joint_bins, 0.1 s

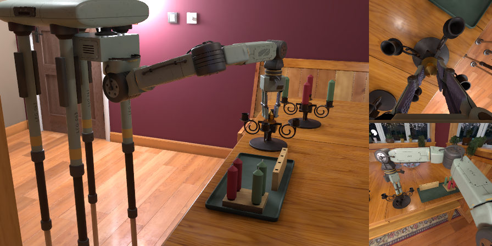R joints 2 109 -93 86 -70 88 132, 644 376 909, 0 1 -100, -76 -65 0, 29. Torso joints 616. Base. Camera 1164 -1002 1324, -53 79 -30, 83 56 0

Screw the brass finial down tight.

128 129 127 128 129 127 137 40 128 128 128 128
